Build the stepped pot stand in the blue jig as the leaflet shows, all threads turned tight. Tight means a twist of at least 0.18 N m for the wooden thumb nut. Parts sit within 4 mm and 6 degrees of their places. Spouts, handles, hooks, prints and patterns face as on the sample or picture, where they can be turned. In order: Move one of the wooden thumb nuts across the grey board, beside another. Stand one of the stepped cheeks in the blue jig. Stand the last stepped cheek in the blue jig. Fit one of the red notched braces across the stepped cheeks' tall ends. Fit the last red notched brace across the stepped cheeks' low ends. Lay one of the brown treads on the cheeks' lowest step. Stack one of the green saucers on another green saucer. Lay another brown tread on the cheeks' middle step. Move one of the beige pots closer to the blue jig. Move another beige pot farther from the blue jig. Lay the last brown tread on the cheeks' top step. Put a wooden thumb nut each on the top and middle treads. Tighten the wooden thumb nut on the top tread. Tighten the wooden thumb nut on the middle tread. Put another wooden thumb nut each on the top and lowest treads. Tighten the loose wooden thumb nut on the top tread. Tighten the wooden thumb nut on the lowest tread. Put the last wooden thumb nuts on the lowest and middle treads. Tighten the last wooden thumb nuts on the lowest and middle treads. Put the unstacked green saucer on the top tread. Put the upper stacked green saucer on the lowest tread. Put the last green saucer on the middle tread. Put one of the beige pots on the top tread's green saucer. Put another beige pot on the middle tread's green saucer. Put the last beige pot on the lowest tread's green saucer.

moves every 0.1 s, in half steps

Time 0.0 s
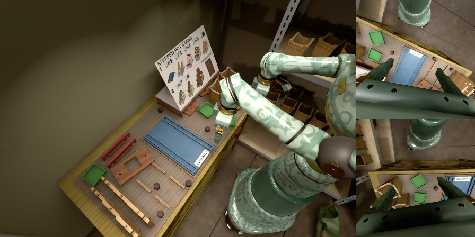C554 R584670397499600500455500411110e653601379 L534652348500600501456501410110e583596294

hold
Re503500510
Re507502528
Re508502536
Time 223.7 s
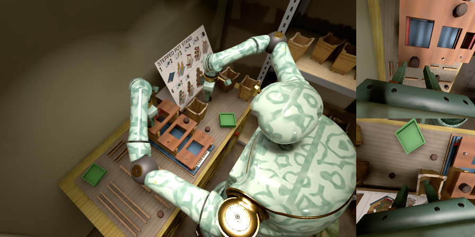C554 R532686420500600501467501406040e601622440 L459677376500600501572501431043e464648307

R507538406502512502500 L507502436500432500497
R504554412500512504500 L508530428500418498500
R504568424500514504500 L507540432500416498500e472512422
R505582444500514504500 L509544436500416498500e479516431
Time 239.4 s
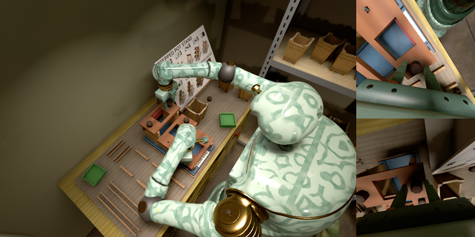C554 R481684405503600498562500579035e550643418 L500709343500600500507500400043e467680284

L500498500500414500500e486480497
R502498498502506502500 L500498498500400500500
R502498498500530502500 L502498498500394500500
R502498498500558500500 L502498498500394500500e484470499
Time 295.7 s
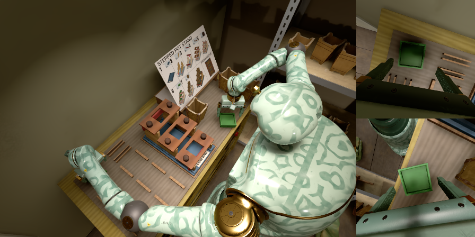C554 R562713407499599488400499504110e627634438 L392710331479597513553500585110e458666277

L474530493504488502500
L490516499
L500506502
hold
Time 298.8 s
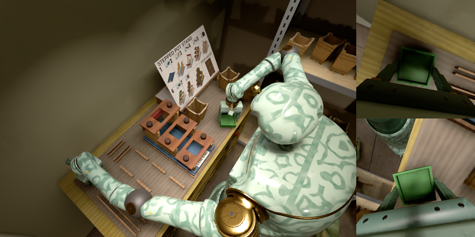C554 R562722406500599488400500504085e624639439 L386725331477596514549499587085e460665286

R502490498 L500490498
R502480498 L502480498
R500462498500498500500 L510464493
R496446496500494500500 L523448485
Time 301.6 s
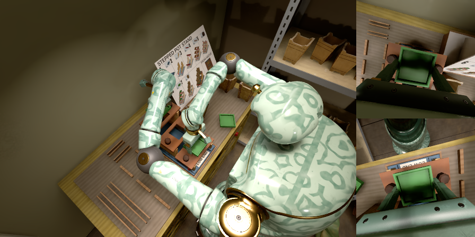C554 R513704357509599493438500422085e550630417 L470674391480597516561500579085e470646316

L506536504
L502518500
L502506498
hold
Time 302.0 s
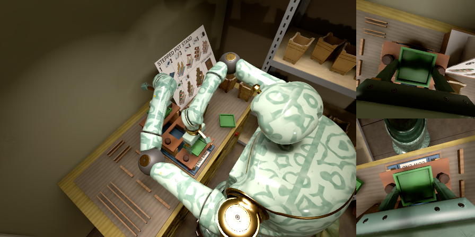C554 R513704357509599493438500422085e550630417 L470678392480597516561500579085e470650316

hold
hold
L500498500
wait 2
R502502500 L500502498
R502508500 L502506498
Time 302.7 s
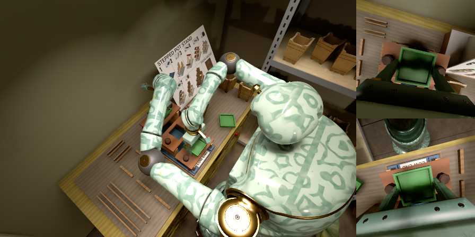C554 R513704357509599493438500422085e550631417 L470678391480597516561500579085e470650315

R502512498 L502510500
R502514498 L502514500500502500500
R500516498 L500516500
R500518500 L500514498
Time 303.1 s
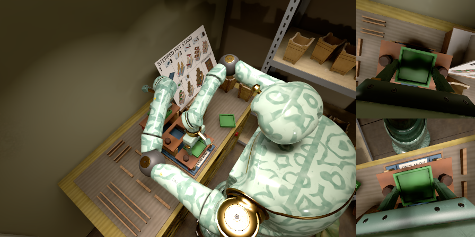C554 R513708357509599493438500422085e549633417 L470682392480597516562500579085e471652315

R502516500 L500512498
R502512500 L502512500
R500508498 L502508500
R500506498 L502504500
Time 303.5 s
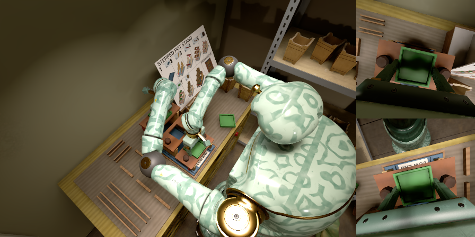C554 R513710357510599493438500422085e549635417 L470684392480597516562500578085e471654315

hold
L500500498
hold
hold
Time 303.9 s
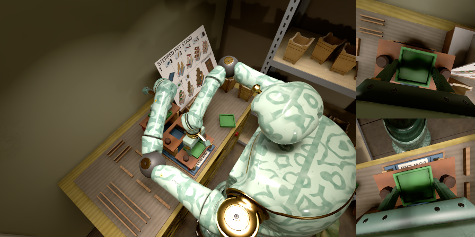C554 R513710357510599493438500422085e549635417 L470684392480597517562499578085e471654315

R502504498498500502510 L500500500500500500510
hold
hold
hold
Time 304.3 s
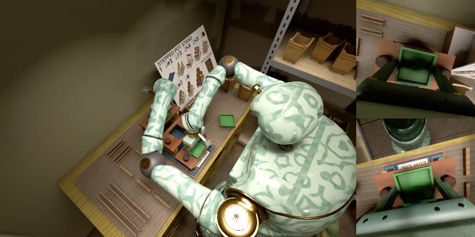C554 R513710357509599493438500422095e549635417 L470684392480597517562499578095e471654315

hold
hold
L500486500
L500472496
L495460476500496498500
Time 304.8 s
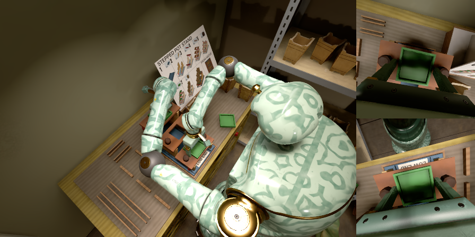C554 R513710357509599493438500422095e549635417 L470681391480597516562499578095e470652315

R500500498 L486458451498494496500
R500490498 L478472423496490492500
R502478500 L473490403495486488515
R510462508500496500500 L472502390495482488500e455496408
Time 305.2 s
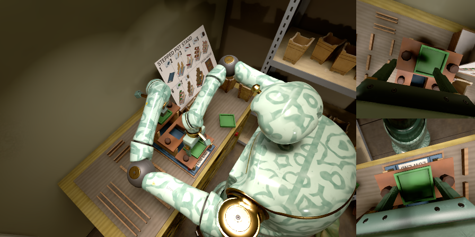C554 R513708357509599492438499422095e549633417 L466676377484598514556498583107e462647303

R521454521500494500515 L472504390493482488500e461498404
R544466544500486500500 L472504390493484488500
R565484563502478500500e565496553 L473504393493484488500
R572500572502474500500 L474504389493482488500
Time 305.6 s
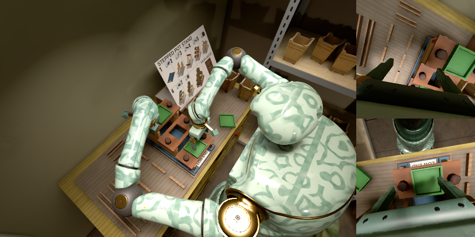C554 R521702366509599493446499416110e559630425 L459677354491599509545496589110e455647282

R571506570502474500500 L472506390491482488500
R573510570502474498500 L471508392491484490500
R572510572502474498500 L475510399493484490500
R572508572500474498500 L480518417492488492500
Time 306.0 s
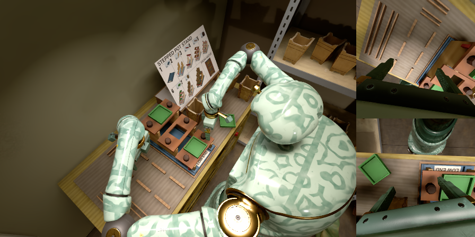C554 R536703381509599496463500407110e577632436 L454678332498600503534498594110e454645261

R572508572500472498500 L485526441494492494500
R572512572502472498500 L492524468
R572516572502474498500 L497516486
R569524568500474498500
